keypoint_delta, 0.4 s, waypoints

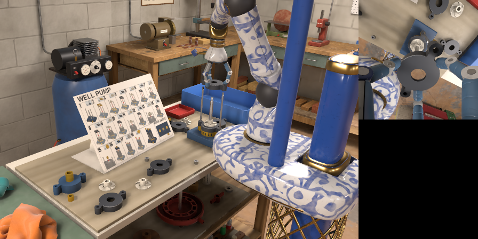R 165 451 1449, 0 100 0, 66 0 75, 68, tips 0 -42 146, 36 21 146, -37 21 146. Base. Camera 737, 2 40 92, 100 -4 0

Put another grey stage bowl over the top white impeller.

R497507495509501512490501490t500513497i486491497m515490496
